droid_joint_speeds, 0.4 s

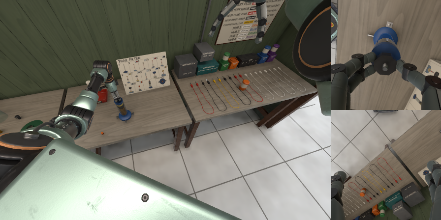R joints 112 -20 4 8 -115 -68, 623 -20 670, 0 0 -100, 0 100 0, 126, tips 0 -75 146, 12 74 147, -12 74 147. L joints 31 36 60 30 -95 -148, 531 537 224, 0 0 -100, 65 76 0, 30, tips 0 24 146, 12 -24 147, -12 -23 146. Torso joints 894. Base. Camera 123 29 865, 54 21 -81, 37 -93 0

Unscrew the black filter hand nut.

[0.05, 0.00, -0.10, 0.02, 0.05, -0.01, 0.00, 0.000, 0.000, 0.000, 0.000, 0.000, 0.000, 0.000, 0.000, 0.000, -0.03, 0.01, 0.04, 0.02, 0.00, 1.43, 0.90, 0.000, -0.039, -0.018, 0.000, 0.033, -0.012, 0.000, 0.034, -0.011, 0.000, 0.000, 0.000, 0.000]
